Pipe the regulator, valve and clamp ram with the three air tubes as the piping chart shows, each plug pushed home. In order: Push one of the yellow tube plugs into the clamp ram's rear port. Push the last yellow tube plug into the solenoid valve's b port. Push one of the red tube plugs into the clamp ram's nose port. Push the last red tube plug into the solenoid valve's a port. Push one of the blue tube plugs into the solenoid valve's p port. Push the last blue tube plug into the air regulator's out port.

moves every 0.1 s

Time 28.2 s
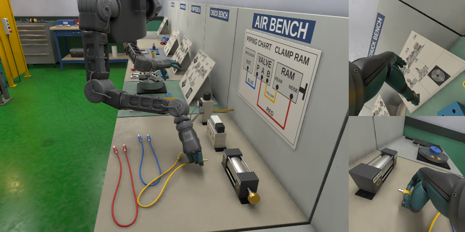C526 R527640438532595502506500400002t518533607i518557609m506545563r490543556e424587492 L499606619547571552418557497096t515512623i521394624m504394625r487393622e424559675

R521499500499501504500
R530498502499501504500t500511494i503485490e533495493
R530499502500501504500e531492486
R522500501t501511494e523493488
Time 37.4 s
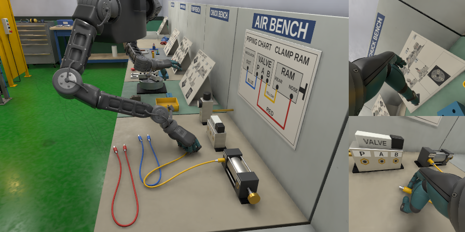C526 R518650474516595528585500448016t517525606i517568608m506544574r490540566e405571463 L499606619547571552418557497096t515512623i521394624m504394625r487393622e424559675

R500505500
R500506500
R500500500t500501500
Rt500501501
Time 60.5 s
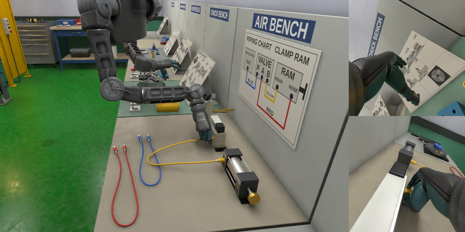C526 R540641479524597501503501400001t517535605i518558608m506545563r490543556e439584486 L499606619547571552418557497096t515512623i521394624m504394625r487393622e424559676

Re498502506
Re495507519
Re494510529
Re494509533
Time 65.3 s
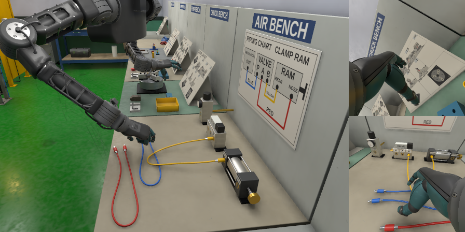C526 R466632465495586550600506500048t515504623i515589624m506543574r490540566e378531449 L499606619547571552418557497096t515512623i521394624m504394625r487393622e424559675

R478506495500484496500
R482505496500487497500
R486504497501490497500
R491502498501493498500
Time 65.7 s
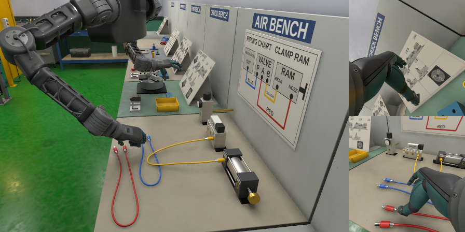C526 R458634463490587549598500520048t515504623i515589624m506543574r490540566e375537453 L499606619547571552418557497096t515512623i521394624m504394625r487393622e424559675

R496501499
hold
hold
R498501503498499502500e503492494
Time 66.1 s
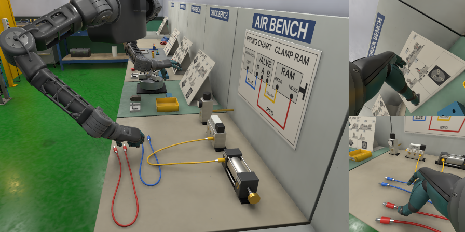C526 R457634463489586549597499522048t515504623i515589624m506543574r490540566e375537454 L499606619547571552418557497096t515512623i521394624m504394625r487393622e424559675

R497501506496499504500
R496500509494498506500
R495500512493498507500e505483490
R495501514491497509500e506484490
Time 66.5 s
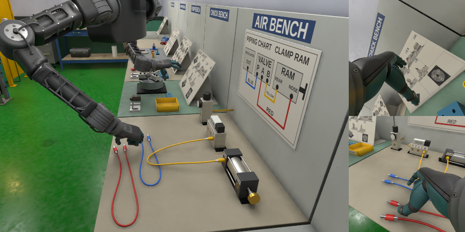C526 R455635466481589542596509525048t515504623i515589624m506543574r490540566e377530449 L499606619547571552418557497096t515512623i521394624m504394625r487393622e424559675

R494503516490496509500e509485489
R494507515490496508500e512490489
R495512513491496507500e512497491
R498516507494498504500e506508498
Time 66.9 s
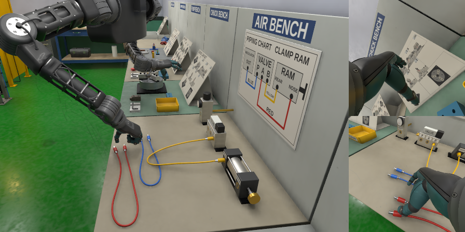C526 R451638471468591527593525528048t515504623i515589624m506543574r490540566e381526445 L499606619547571552418557497096t515512623i521394624m504394625r487393622e424559675

R500517503496499501500e501513503
R499513501
R500507500
R503503500
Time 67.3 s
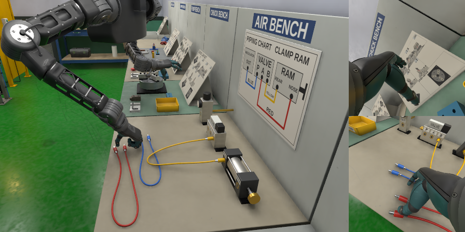C526 R451643472467591523592527528048t515504623i515589624m506543574r490540566e382531446 L499606619547571552418557497096t515512623i521394624m504394625r487393622e424559675

R506501501
R505500502i499501500
R502501501500500499500
R498502500502500493500
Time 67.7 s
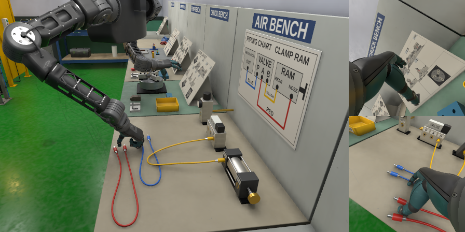C526 R453643472467592523593526528047t515504623i515588624m506543574r490540566e382532447 L499606619547571552418557497096t515512623i521394624m504394625r487393622e424559675

R496504499503500488500i499502500
R495505498503500487500i500501500
R497505498503500488500
R498504498503500490500
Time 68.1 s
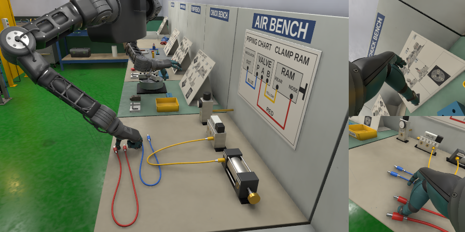C526 R452645472484595528595508529047t515504623i515589624m506543574r490540566e374537455 L499606619547571552418557497096t515512623i521394624m504394625r487393622e424559675

R499503499502500493500
R501502500501500496500
R503501501t499501500
R506501502
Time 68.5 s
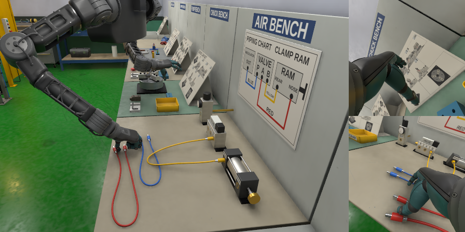C526 R453646472491595530596500529049t516503623i515590624m506543574r490540566e370541460 L499606619547571552418557497096t515512623i521394624m504394625r487393622e424559675

R509501504
R510501504t497502500
R509502503t496502500
R506503502t496503500
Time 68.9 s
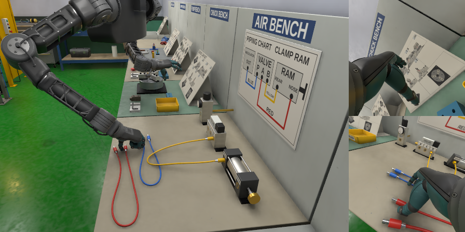C526 R456646473490595530596501529049t516502623i515590624m506543574r490540566e373542458 L499606619547571552418557497096t515512623i521394624m504394625r487393622e424559675

hold
R502503502
Rt495505500
hold
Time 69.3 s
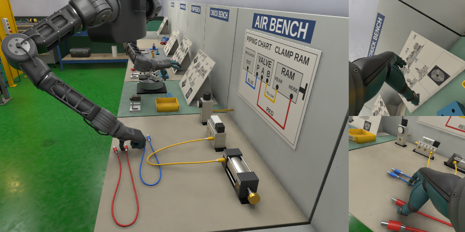C526 R457646473490595530596501529049t516502624i515589624m506543574r490540566e373542458 L499606619547571552418557497096t515512623i521394624m504394625r487393622e424559675

Rt494506499
Rt497506498i500497496
R500504502t499507493i500495493
R499506502i500495492e500503502
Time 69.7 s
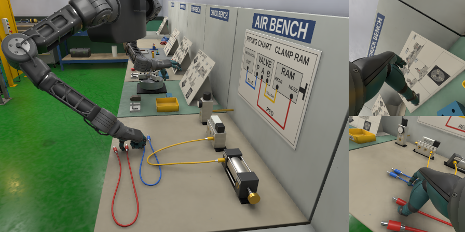C526 R456646473490595530596501529044t516505622i515585620m506543574r490540566e373542458 L499606619547571552418557497096t515512623i521394624m504394625r487393622e424559675

R498506502t499504494i500496493e500503502
R498505501500501499500t500506491i501496492e499504504
R498506502t500506492i501496493e497504505
R497507502500501500500t500506492i501496495e498505505
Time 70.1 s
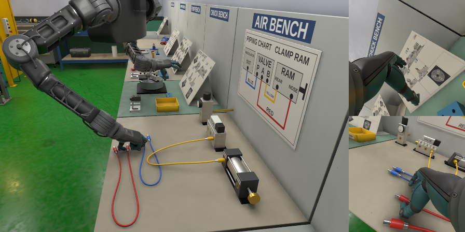C526 R456648474491595530596501528035t516511613i516580611m506543574r490540566e373543458 L499606619547571552418557497096t515512623i521394624m504394625r487393622e424559675

R497505501t500505496i500496498
R497504500500501500500t500505497i500496499
R497502500t501504499i501495500
R497501500t501505500i501495500
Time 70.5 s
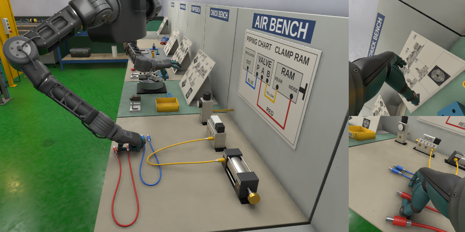C526 R454650474491595530596501527027t516518606i516575608m506543574r490540566e372544460 L499606619547571552418557497096t515512623i521394624m504394625r487393622e424559675

R497500500500501500500t501504500i501495500
R496500499i500495500
R496500499500501500500t500502500i500495500
R496500499t500502500i500495500
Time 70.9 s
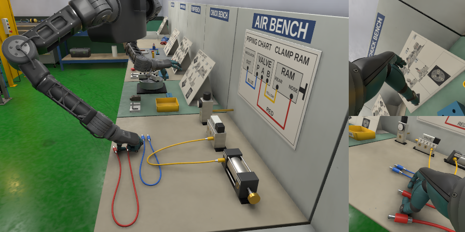C526 R453650474491595530597501526018t517523606i517568608m506543574r490540566e371543461 L499606619547571552418557497096t515512623i521394624m504394625r487393622e424559675

R497500499500501500500t500503500i501495500
R497500499t500504500i500495500
R497500499500501500500t501504500i501495500
R496500499t501504500i501495500
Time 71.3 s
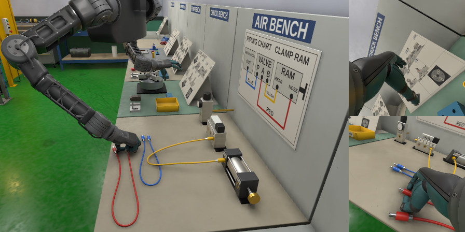C526 R451650473492595530597501524011t517527606i518562608m506543574r490540566e370543461 L499606619547571552418557497096t515512623i521394624m504394625r487393622e424559675

R497500499500501500500t501504500i501495500
R498500500t500504500i500495500
R499500500t499504500i500495500
Rt500501500i500499500
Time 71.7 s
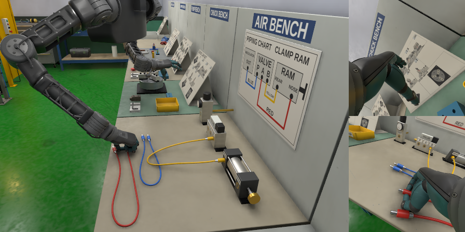C526 R450650473492595531597501523005t518531607i518558609m506543574r490540566e369542462 L499606619547571552418557497096t515512623i521394624m504394625r487393622e424559675

Rt501508496i502492495m500500499r500500498
Rt502517490i504484488m500500497r500500497
Rt503523486i505479483
Ri505479485m500500497r500500497
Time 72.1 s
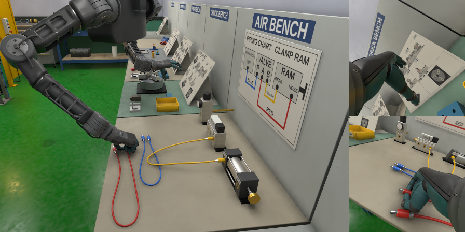C526 R450650473492595530597501523002t518533605i519556607m506543571r490540564e369543462 L499606619547571552418557497096t515512623i521394624m504394625r487393622e424559675

Rt503522487i505478485m500500497r500500497
Rm500500497
R500499500m500500497r500500497
R500493500
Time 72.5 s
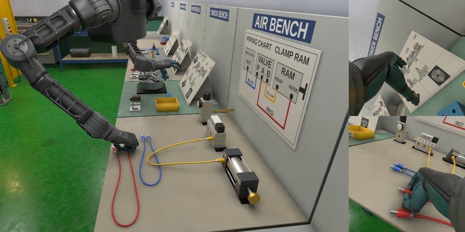C526 R450650473492595531597501523001t518534606i519557608m507543568r490540560e369542462 L499606619547571552418557497096t515512623i521394624m504394625r487393622e424559675

R501486500i505477484m500500497r500501497
R506479498501503500500
R514474496502507500500m500500497r500501498e501482489
R526477492502512500500e509485483
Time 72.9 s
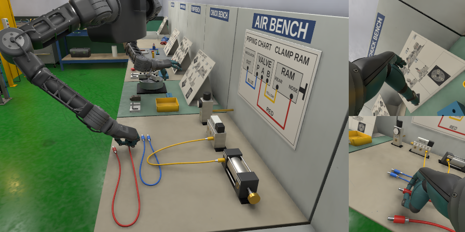C526 R453642472493595532598501519001t518534606i519557608m507543565r490541557e368536459 L499606619547571552418557497096t515512623i521394624m504394625r487393622e424559675

R536483489503517500500e516490480
R540488488503519499500i505477483m500501499r500501499e523493477
R539492489503518499500e531488471
R532494491503515500500e534485471
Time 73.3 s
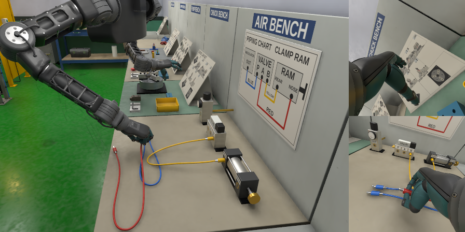C526 R469636468502593536600500493001t518534606i519557608m507544563r490542556e378532449 L499606619547571552418557497096t515512623i521394624m504394625r487393622e424559675

R525495492502512500500e526489480
R521496494502510499500e509504496
R522496495502511499500e490527516
R529495491502514499500e480550534
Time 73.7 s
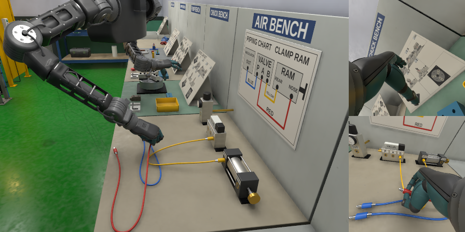C526 R480634465509592538597500477001t518534606i519557608m507544563r490542556e383534447 L499606619547571552418557497096t515512623i521394624m504394625r487393622e424559675

R536494487502518499500e486560542
R538494485502519499500e498558540
R537495483502519499500
R533497480501519499500
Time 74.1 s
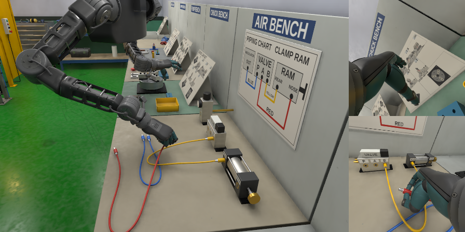C526 R497632459520591537588500452001t518534606i519557608m507544563r490542556e381557462 L499606619547571552418557497096t515512623i521394624m504394625r487393622e424559675

R531499476500519499500
R528501472500519500500
R525503468499519501500
R522505465498519501500
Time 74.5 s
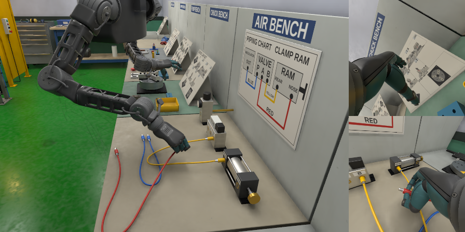C526 R508632449529591531573501432001t518534606i519557608m507544563r490542556e392573473 L499606619547571552418557497096t515512623i521394624m504394625r487393622e424559675

R521507462498519502500
R520507460498519502500
R519507460498519502500
R518508460499519503500
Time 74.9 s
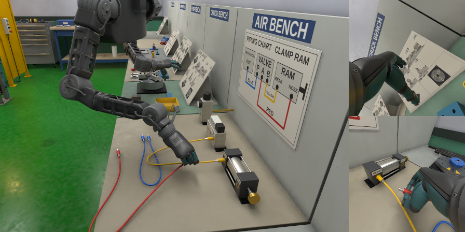C526 R519636430534592519548500412001t518534606i519557608m507544563r490542556e408581479 L499606619547571552418557497096t515512623i521394624m504394625r487393622e424559675

R519508460499519503500
R520507459498519503500
R519507461498519503500
R517506465499517502500
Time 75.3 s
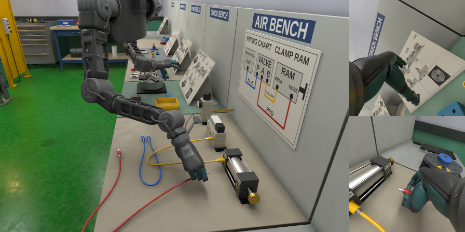C526 R527639413534594508522501402001t518534606i519557608m507544563r490542556e428583480 L499606619547571552418557497096t515512623i521394624m504394625r487393622e424559676

R513505471499513502500
R509504479499509502500
R505503486499506501500
R502502493
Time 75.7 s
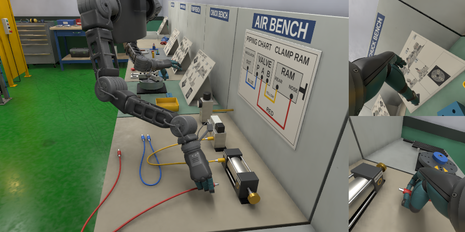C526 R532641403533594503507500400001t518534606i519557608m507544563r490542556e440581478 L499606619547571552418557497096t515512623i521394624m504394625r487393622e424559676

hold
R500500500
R500500500500501500500
hold
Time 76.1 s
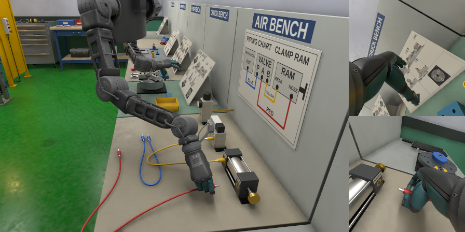C526 R532641403533594502507500400001t518534606i519557608m507544563r490542556e441581478 L499606619547571552418557497096t515512623i521394624m504394625r487393622e424559676

hold
hold
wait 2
R510501501500500503500
R521501502500500506500
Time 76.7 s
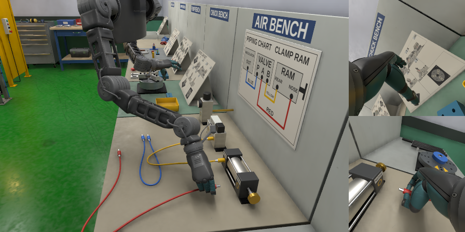C526 R534641403530595502506500400001t518534606i519557608m507544563r490542556e443580478 L499606619547571552418557497096t515512623i521394624m504394625r487393622e424559676

R529500503499500506500
R528500503499501504500
R521501503500501502500
R514499502500500501500
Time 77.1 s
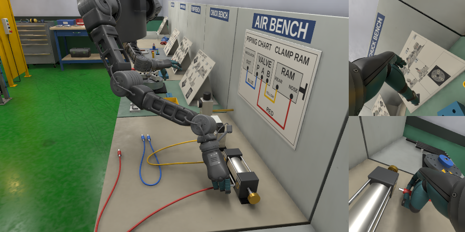C526 R545642404525597501505500400001t518534606i519557608m507544563r490542556e456575477 L499606619547571552418557497096t515512623i521394624m504394625r487393622e424559676

R508499501
R506500501
R506501501
R506500501
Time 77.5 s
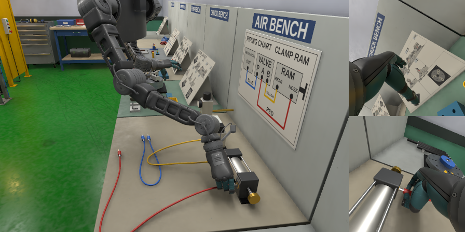C526 R547642405525597501505500400001t518534606i519557608m507544563r490542556e459573477 L499606619547571552418557497096t515512623i521394624m504394625r487393622e424559676

R505499501
R505500501
hold
hold
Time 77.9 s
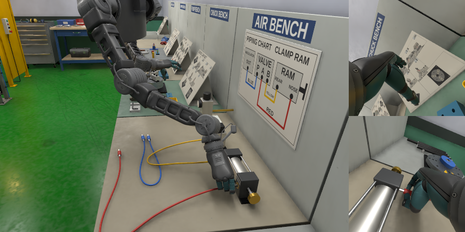C526 R547642404525597501505500400001t517534606i519557608m507544563r490542556e460572477 L499606619547571552418557497096t515512623i521394624m504394625r487393622e424559676

hold
R502499502
R500499501
R497499501
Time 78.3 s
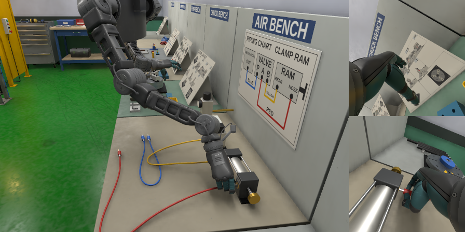C526 R547641405525597501505500400001t517534606i519557608m507544563r490542556e459572477 L499606619547571552418557497096t515512623i521394624m504394625r487393622e424559676

R496500500
R496500500
hold
hold
hold
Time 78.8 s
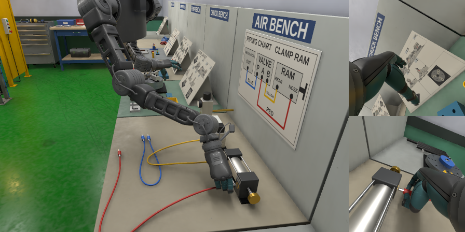C526 R546641405525597501505500400001t518534606i519557608m507544563r490542556e458573477 L499606619547571552418557497096t515512623i521394624m504394625r487393622e424559676

R500501499500503503500
R501501498500505505500
R504500499500504503500
R503500500
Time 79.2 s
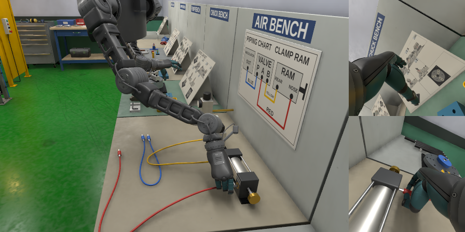C526 R547642404521598500501500400001t518534606i519557608m507544563r490542556e462571477 L499606619547571552418557497096t515512623i521394624m504394625r487393622e424559676

R503501500
R504500500
R505499500
R505499501
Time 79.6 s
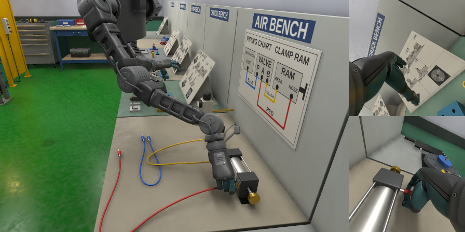C526 R547642404521598500500500400001t517534606i519557608m507544563r490542556e463570476 L499606619547571552418557497096t515512623i521394624m504394625r487393622e424559676

R505499501
hold
hold
R502499501
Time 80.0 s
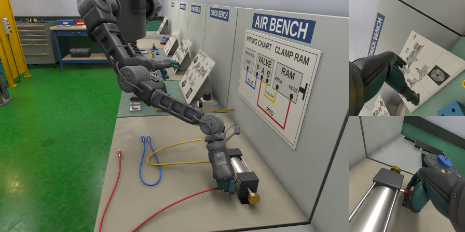C526 R547642404521598500500500400001t516534606i519557608m507544563r490542556e464570476 L499606619547571552418557497096t515512623i521394624m504394625r487393622e424559676

R500499501
R498499500
R496499500
hold
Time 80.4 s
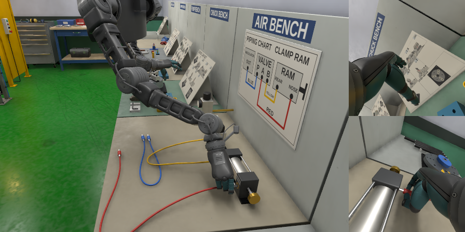C526 R546642404521598500500500400001t517534606i519557608m507544563r490542556e462571477 L499606619547571552418557497096t515512623i521394624m504394625r487393622e424559676

hold
hold
hold
R499499500500498496500
R498498501501497492500
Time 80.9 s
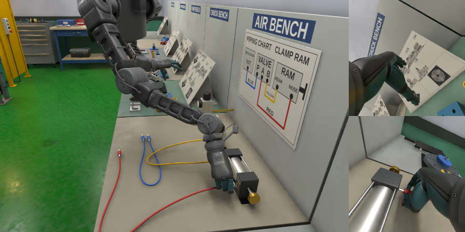C526 R546641404523597500501500400001t517534606i519557608m507544563r490542556e460572477 L499606619547571552418557497096t515512623i521394624m504394625r487393622e424559676

R499498502501498493500
R503499501500499497500
R506499500
R505500500
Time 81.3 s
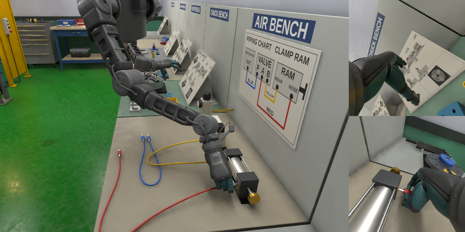C526 R547641405529596501503500400001t517534606i519557608m507544563r490542556e458574477 L499606619547571552418557497096t515512623i521394624m504394625r487393622e424559676

R504500501
R504500501
R504499501
R504499501
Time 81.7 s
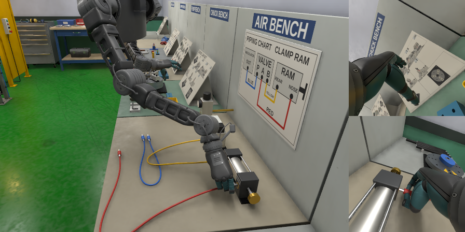C526 R548641404529596501503500400001t517534606i519557608m507544563r490542556e459573477 L499606619547571552418557497096t515512623i521394624m504394625r487393622e424559676

hold
hold
R501499501
R499499501
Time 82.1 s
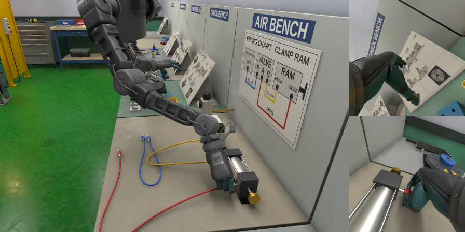C526 R548641405529596501503500400001t517534606i519557608m507544563r490542556e459573477 L499606619547571552418557497096t515512623i521394624m504394625r487393622e424559676

R497499500
R495500500
hold
hold
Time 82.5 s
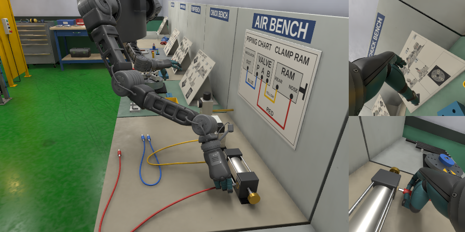C526 R546641405529596501504500400001t517534606i519557608m507544563r490542556e457574478 L499606619547571552418557497096t515512623i521394624m504394625r487393622e424559676

hold
R500501500500501503500
R500502501500503505500
R503501501500502504500
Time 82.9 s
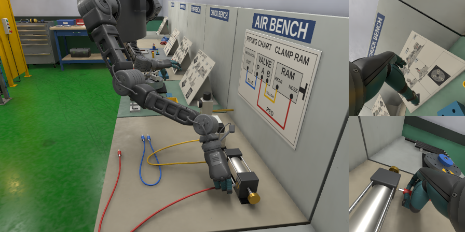C526 R546642405525597501501500400001t517534606i519557608m507544563r490542556e459573478 L499606619547571552418557497096t515512623i521394624m504394625r487393622e424559676

R504501501
R504500500
R504500501
R505499501
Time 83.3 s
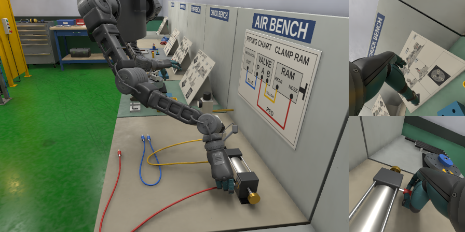C526 R547642405524597501501500400001t517534606i519557608m507544563r490542556e461572477 L499606619547571552418557497096t515512623i521394624m504394625r487393622e424559676

R505499501t505521487m500501500r500501500
R505499501
hold
hold
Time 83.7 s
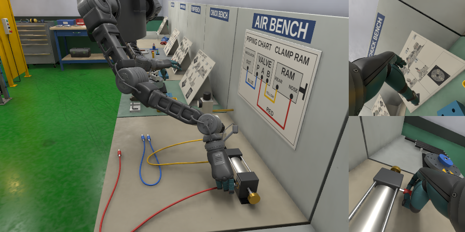C526 R547642405524597501501500400002t517534606i519557608m507545563r490543556e462571477 L499606619547571552418557497096t515512623i521394624m504394625r487393622e424559676

R502499501
R500499500
R498499500
R496499499
